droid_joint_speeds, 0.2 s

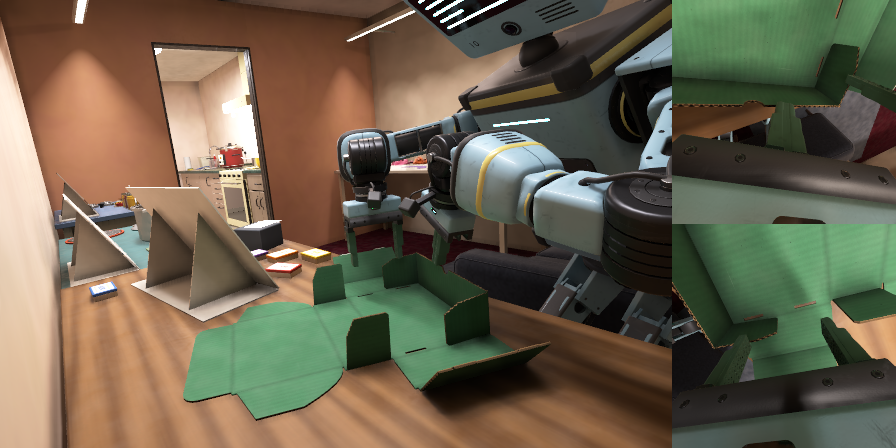R joints 110 18 -86 97 83 -92 -13, 480 -34 81, -1 0 -100, 100 2 -1, 86. L joints 92 36 -70 127 75 -85 87, 383 56 86, 1 -35 -94, 2 -94 35, 0. Torso joints 378. Base. Camera 695 712 321, -18 -96 -21, -97 20 -11

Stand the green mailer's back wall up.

[0.17, -0.11, 0.15, -0.41, 0.15, -0.15, -0.31, 0.21, 0.00, 0.00, 0.00, 0.00, 0.00, 0.00, 0.00, 1.00, 0.000, 0.000, 0.000, 0.00]
